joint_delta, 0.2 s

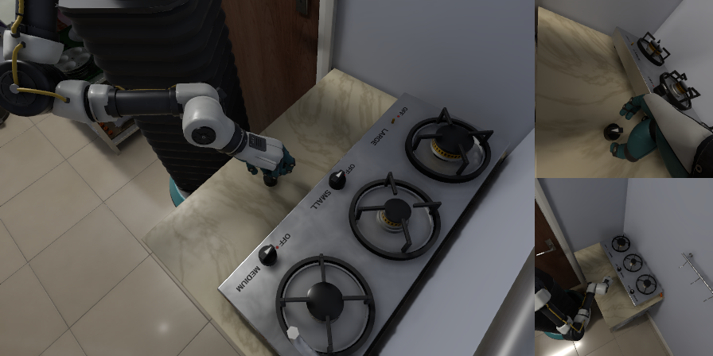R joints -26 46 112 36 -43 7, 340 -386 52, 0 0 -100, 98 19 0, 53, tips 15 13 125, 24 81 125, 6 81 125, -10 40 66, -22 40 59. Torso joints 449. Base. Camera 461 -792 683, -16 51 -84, 98 15 -9

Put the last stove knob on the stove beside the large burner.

R518465471499499459490t500506500i500495500m500495500l500500499 B500500500
